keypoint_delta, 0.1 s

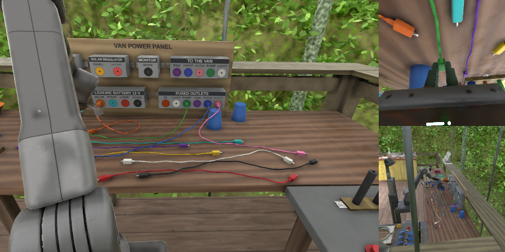R -490 389 716, -53 85 2, -3 1 -100, 13. Base. Camera 443, 1 46 89, 100 -2 0

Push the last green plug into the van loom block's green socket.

R547475501503500501499500528 B500500500
